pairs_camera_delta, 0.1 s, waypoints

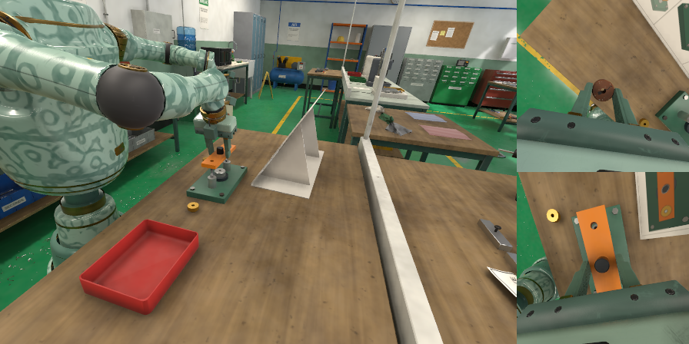R -119 -62 792, 1 73 68, 96 17 -21, 44. L -144 -247 1081, 27 81 52, 28 45 -85, 35. Base. Camera 425, 6 -89 -46

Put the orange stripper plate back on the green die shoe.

R: position x=+0 y=+2 z=+0 rotation rx=+0.3 ry=+0.4 rz=+0.0 grip=-10 | L: position x=-1 y=+0 z=-1 rotation rx=+0.0 ry=+0.5 rz=+0.3 grip=-10 | base forward=+0 left=+0 turn_left=+0.0
